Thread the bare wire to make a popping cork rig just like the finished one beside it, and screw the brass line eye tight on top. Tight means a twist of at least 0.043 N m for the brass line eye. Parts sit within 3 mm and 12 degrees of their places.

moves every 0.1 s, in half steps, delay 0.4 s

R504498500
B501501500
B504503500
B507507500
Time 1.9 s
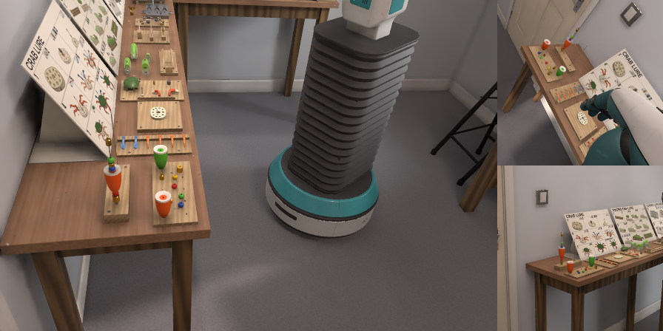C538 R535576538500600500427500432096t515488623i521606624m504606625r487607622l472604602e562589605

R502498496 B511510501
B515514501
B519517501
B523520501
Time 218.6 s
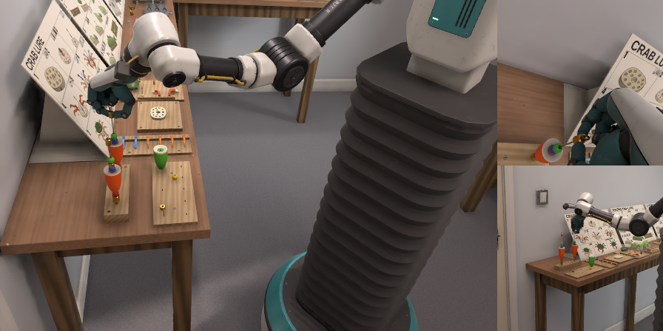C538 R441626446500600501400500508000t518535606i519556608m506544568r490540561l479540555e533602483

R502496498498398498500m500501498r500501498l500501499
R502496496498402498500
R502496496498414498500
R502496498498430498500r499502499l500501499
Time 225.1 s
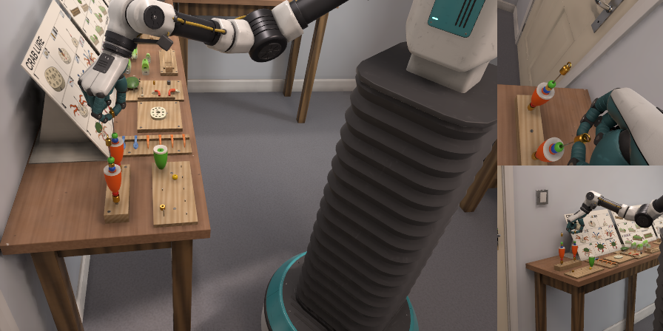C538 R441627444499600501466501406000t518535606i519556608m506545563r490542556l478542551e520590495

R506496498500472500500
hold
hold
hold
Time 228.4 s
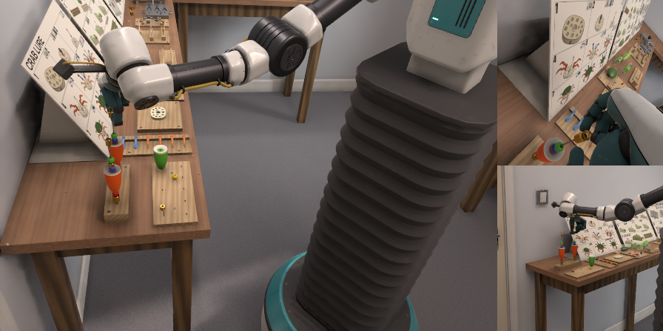C538 R443627445500600500457500590010t518530606i518564608m506544574r490540566l479539560e527583457

Rt500502500i501495500
R502496500500492500500t500499500i500500499
R502496502500466500500t500502498i500498498m500500499r500500499l500500499
R502496502500440500500t500505497i500496497m500500497r500500497l500500497
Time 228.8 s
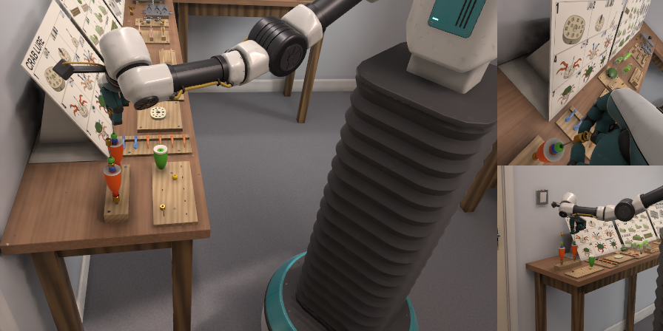C538 R443627445500600500457500590002t518534606i519558608m507544574r490540566l479539560e527583457

R504496504500420500500i501494497l501500497
R502496504500402500500t500506498i501494498m500500497r500500497
R500496502500390500500i501494498m500500497r500500497l501501497
R498496500500384500500t500506498m500500497
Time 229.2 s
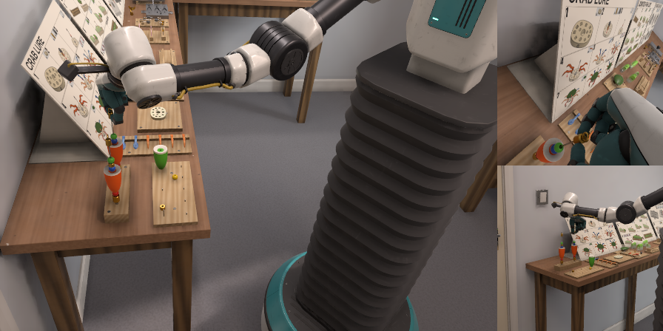C538 R442627445500600501440500580001t518534605i519556607m507544573r490540565l479539559e529589461

R498496500500384500500t500507497i501494497m500500497r500500497
R498496500498382500500t501507497m500500497r500501497l500500498
R498496498498382500500m500500497l500500498
R500496498498386500500
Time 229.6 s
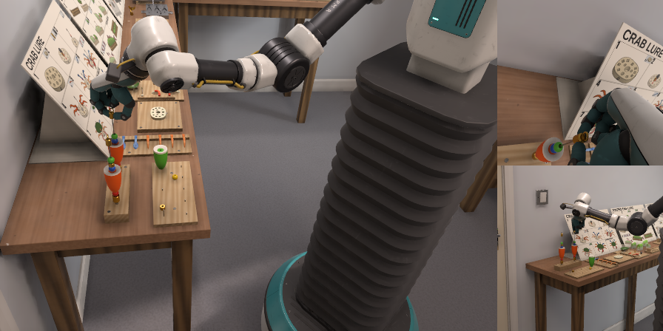C538 R442627446500600501401500512000t518535606i519555607m507544569r490540560l479540555e534602477

R500496498498392500500m500500497r500501498l500501498
R500496496498396498500
R500496496498400498500
R502494496496410498500t500504498i501496499m500501499r499501499l500501499
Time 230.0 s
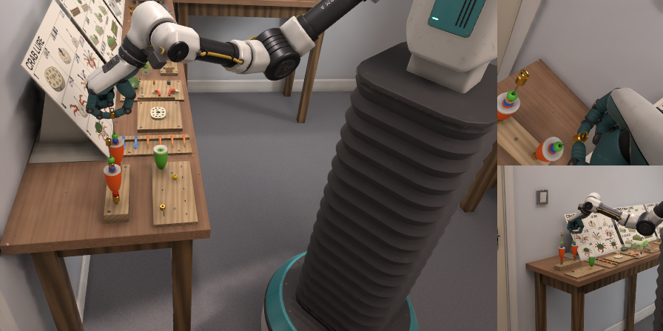C538 R441627445499600502416500446000t518535606i519555607m507544566r490541558l479540553e529600494

R504494498498426498500t500504499i501496499
R504494498498440500500r499502499
R504494498500446500500t499499501i499501501m499499511r500498510l501497508
R506494498500454500500t500502500i500498500m500499509r500498508l501497507
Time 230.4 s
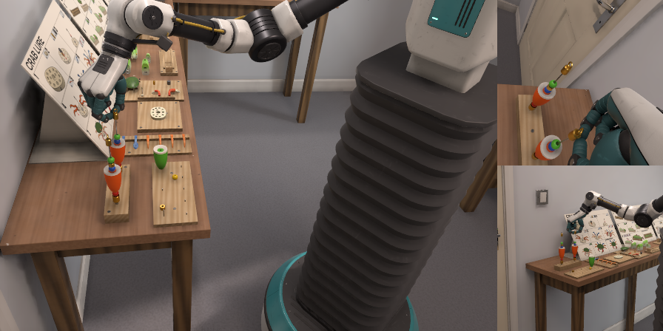C538 R440627444500600500473500404000t518540604i520551606m507544563r490542556l478542551e520590495

R506494498500470500500t500505498i500496498m500500504r500499504l501499503
R504496500500506500500i501494497m500500497r500500497l500501498
R504496502t501506497i501494497r500500497l501501497
Rt501506497m500500497r500500497l500501498
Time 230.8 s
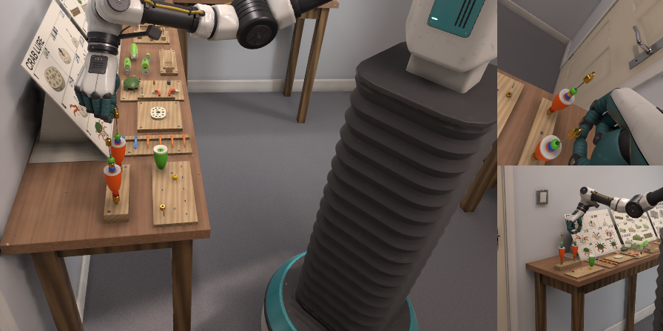C538 R440627444500600500507500400000t518540605i519552607m506543571r490540563l479539557e514578485

Rm500500497r500501497l500501498
Rm500500497l500500498
Rm500500497r500501498l500501498
hold
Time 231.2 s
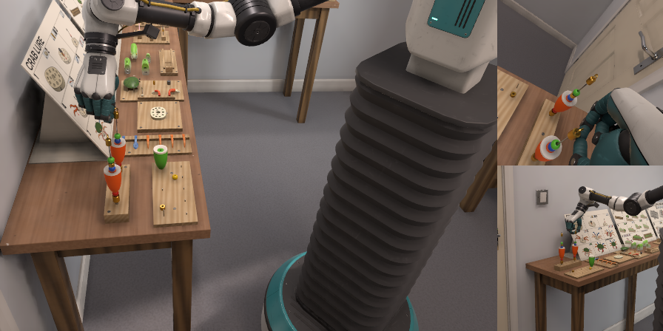C538 R440627444500600500502500400000t518540606i519551607m506544567r490541560l479540554e514579486

R506494500500504502500t500502499i500500499m500500501r500500501l500500501
R506494502500512502500t500495501i499508501m500498504r500500504l500500503
R504496504500538502500t500490501i498513501m500501506r500499508l500499504
R504496504500562502500t500490502i498512501m500500505l501498506
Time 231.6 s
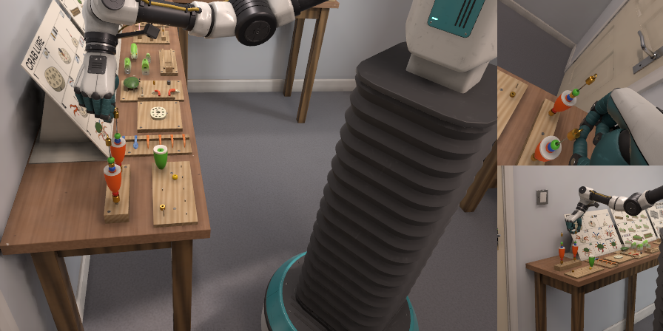C538 R440627444500600500502500400000t518540606i519551607m507544564r490542557l478541552e514579486

R506496502500576500500t500493501i499508500r500499505l501498504
R506494500498586500500t500497500i500503500m500500502l501499503
R504496500498596500500m500500504
R506498498498604502500l500500501
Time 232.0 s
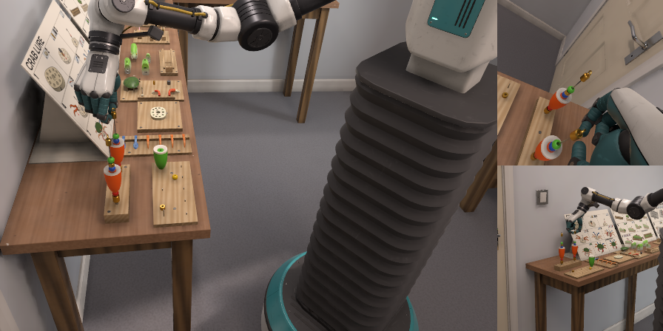C538 R440627445499600501473500404008t518531607i518563608m507543570r490540565l479539558e518587493

R506496498500608502500
R506496500500612500500
R504494500500614500500
R504496500500616500500
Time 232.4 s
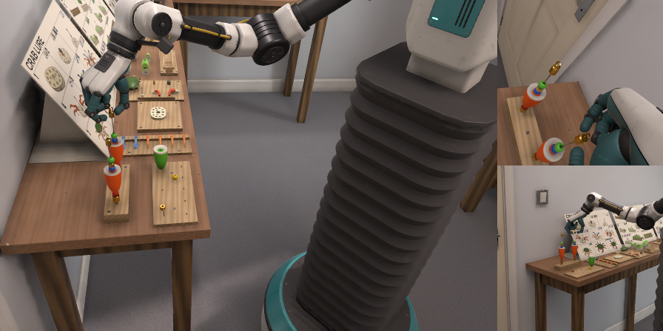C538 R441626445499600500420499440010t517529607i518565608m507543574r490540566l479539559e527598497

R506496498502614500500
R506498498502614500500
R506496498502612500500
R506496500502600500500
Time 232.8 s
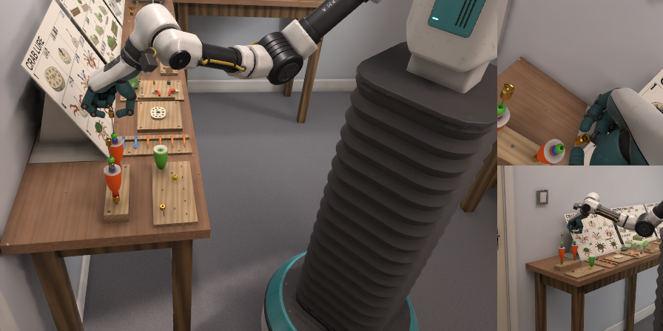C538 R441626445499600499401499512010t518529607i518565608m507543574r490540566l479539560e533603482

R506494500502588498500
R506496500502576498500
R506494500500550498500
R506494500500522500500
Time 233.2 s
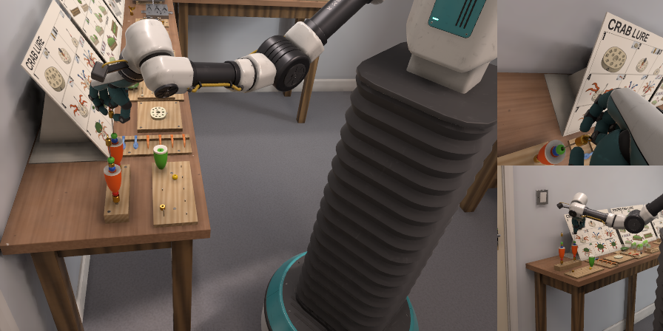C538 R442626445499600500433499574010t518529607i518565608m507543574r490540566l479539560e531594465

hold
hold
hold
hold
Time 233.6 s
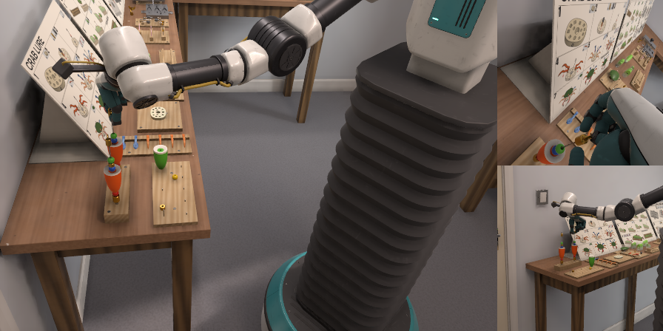C538 R442626445500600500457500590010t518529607i518565608m507543574r490540566l479539560e526582457

Rt500502500i500498500
Rt500505500i500495500
hold
Ri501495500
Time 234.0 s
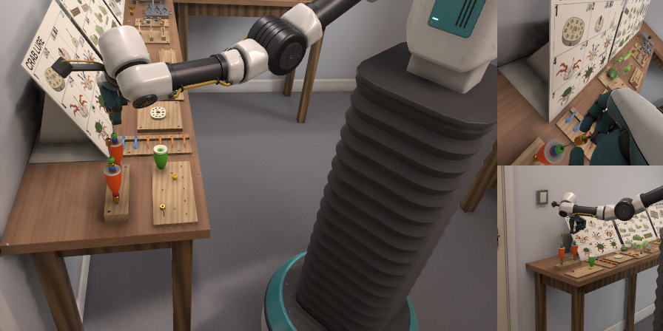C538 R442626445500600500457500590010t518529607i518565608m507543574r490540566l479539560e526582457

Ri501495500
Rt500501500i501495500
Rt500497500i500497500
R502496502500480500500t500500498i500499498m500500499r500500499l500500499
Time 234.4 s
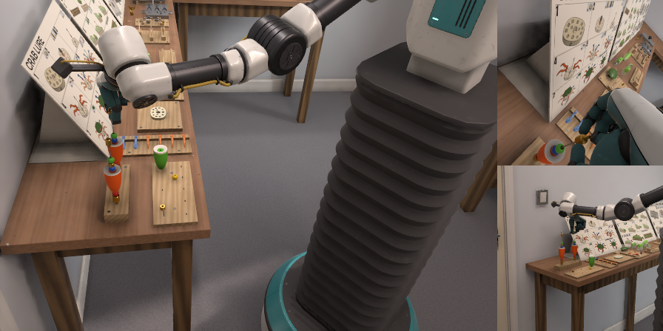C538 R442626445500600500457500590003t518534607i518560608m507543574r490540566l479539560e526582457

R502496502502450500500t500504497i500497497m500500497r500500497l500500498
R502498504502428500500t501507497i501495497l501500497
R502496502500412500500m500500497r500500497
R502496500498398500500t501506498i501494498m500500497r500500497l501501497
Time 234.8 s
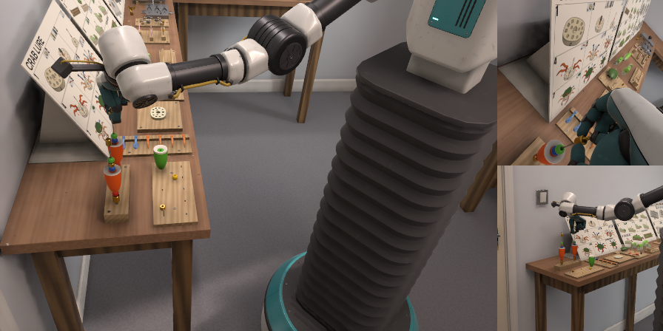C538 R442626445500600500450500586003t517533606i519557607m507543574r490540566l479539559e527583458

R500496500500386500500m500500497r500500497
R500496498500382502500t500507497i501494497m500500497r500500497l500500498
R500496498500382500500i501493497m500500497r500500497l500500498
R500496498500382500500
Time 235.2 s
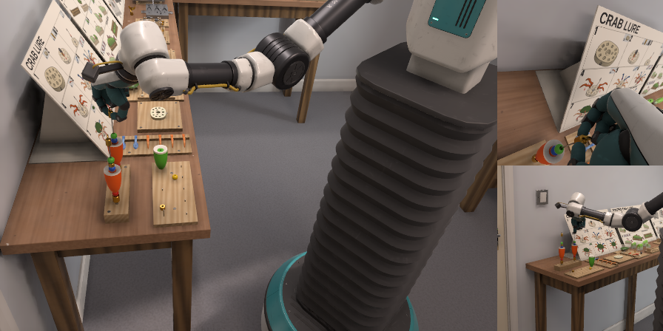C538 R441626446500600500409500541000t518534606i519556607m507543570r490540562l479540556e532598470

R500496496498386500500m500500497r500501497l500501498
R502496496498388498500
R502496498498394498500
R502498498498398498500m500501498r500501499l500501499
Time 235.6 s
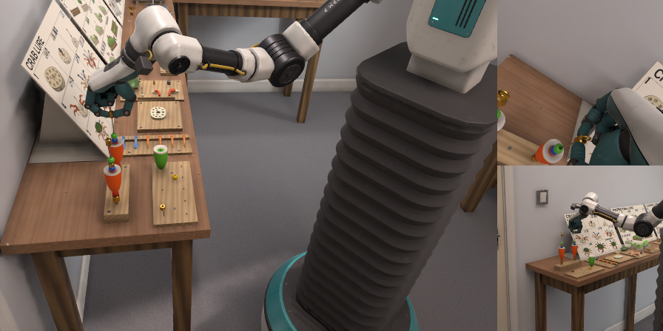C538 R441626445499600502404500473000t518535606i519556608m507543567r490540559l479540553e531602488

R504498498498404498500
R504498498498418498500
R504498498498432498500m500501499r499501499l500501499
R502498500500440500500
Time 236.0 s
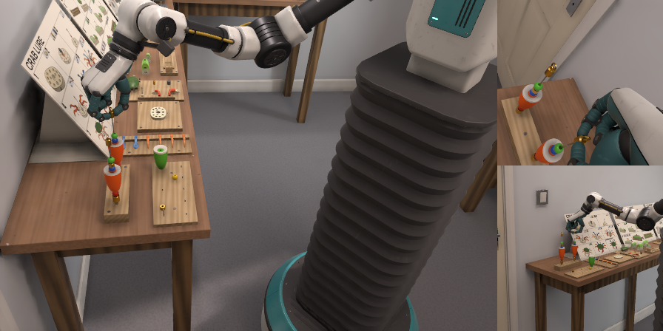C538 R440626444499600501447500415000t518535606i519556608m507544564r490541557l478541552e524594497

R504496498500446500500
R506496498500464500500t499505498i501495497r500501499
Rt499503499i501497498m500500501r500501500l501499501
Rm500499502r500500501
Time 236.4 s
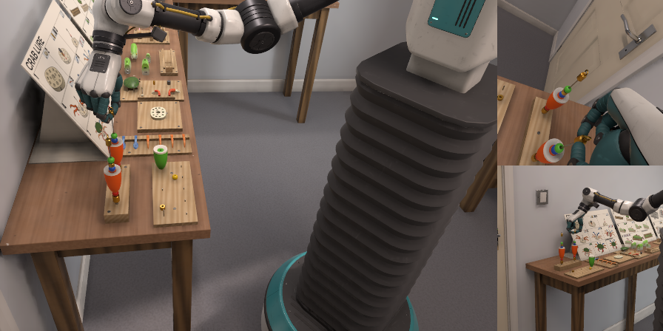C538 R440626444499600500494500400001t518535606i519556608m507545563r490542556l478542551e516583489

Rr500500502l501499502
Rm500499502
Rt500502499i500497499r500500501
R504496500500502500500t500501500i500499500m500501500
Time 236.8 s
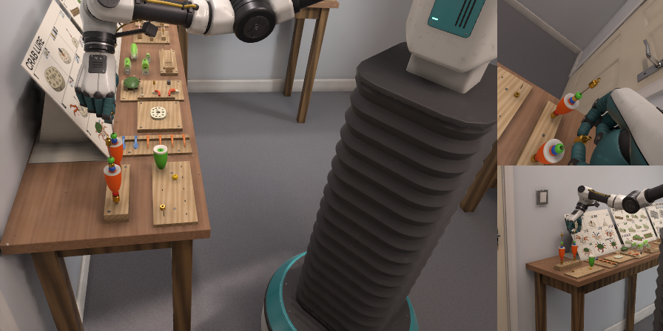C538 R441626444500600500509500400001t518535606i519556608m507545564r490542557l478541552e513576484

R504498500500506500500t500499500i500501500m500500499r500500499l500500499
R504498502502524500500t500497500i500503500m500500499
R504496504502546500500t500495500i500505500
R504496504500560500500t500493501i499508500m500499504r500500502l500499502
R504494502498566502500t500497500i499505500m500500506l500499504
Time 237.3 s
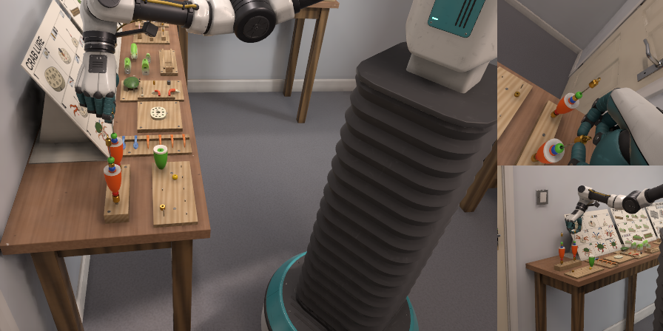C538 R441626444500600500508500400002t518534606i519557608m507545565r490542558l479541553e513577485

R504494500500578502500m500500506r500498506l500499503
R504496502500592502500t500502500m499500506r500499504l501498503
R506496500498602500500r500501504l501499503
R506496502498608500500r500500502l501499503
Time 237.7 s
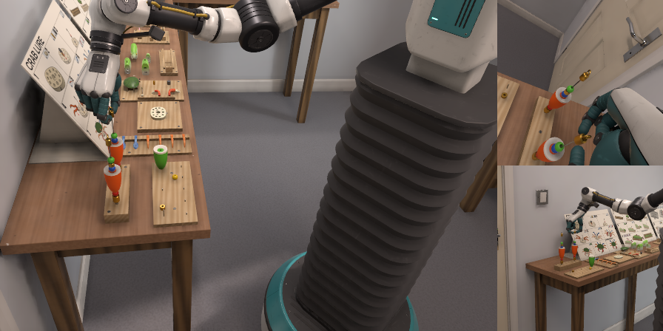C538 R440626444500600501478501402011t517528607i518563608m507544566r490542558l478540553e519589494

R504496502500612500500m500500501r500500502
R504498502502614500500m500500501l500500502
R504496500502618502500r500499501
R504496498502618502500r500499501
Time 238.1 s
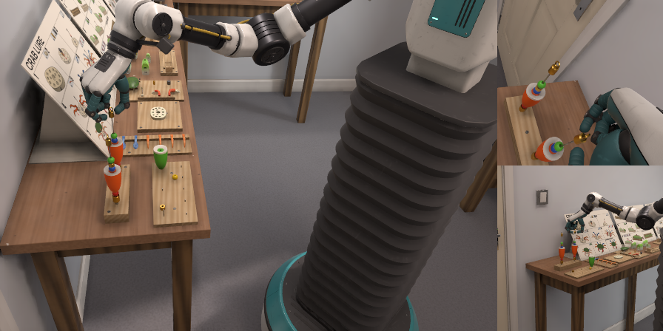C538 R441626445500600500419500441010t517529607i518564608m506543573r490542564l479539558e528599496

R506496498502618500500r500499501
R506496498502616500500
R506496498502604500500
R504496498502590500500
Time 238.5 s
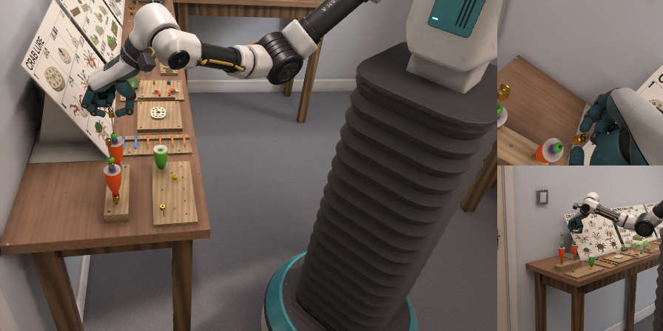C538 R441626446500600500401500515009t517530607i518565608m506543574r490540565l479539559e533602479

R504496498502578500500
R506496498502560500500
R506496500500532500500
R506496500500512498500
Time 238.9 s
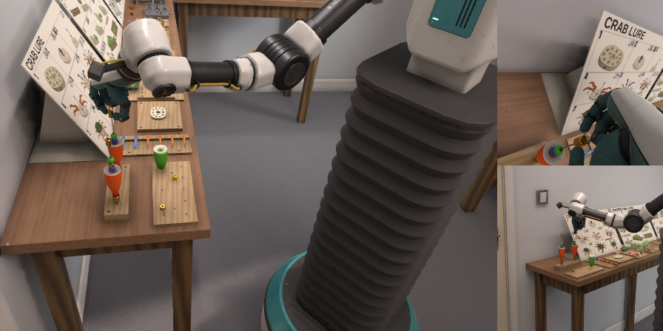C538 R441626446499600500435500576009t517530607i518565608m506543574r490540566l479539560e530591463

hold
R504494500500500500500
hold
hold
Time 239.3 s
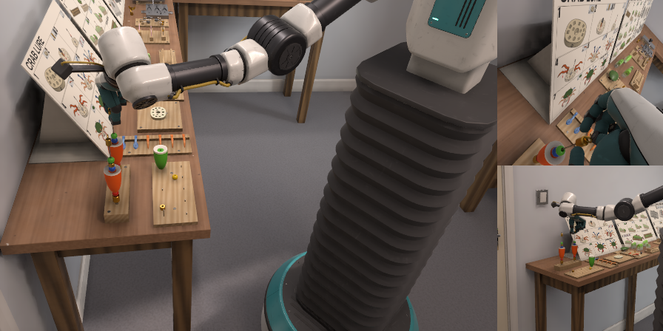C538 R442626445500600501458499591009t517530607i518565608m506543574r490540566l479539560e526581457

Rt500504500i500495500
Rt500505500
Ri501495500
Ri501495500
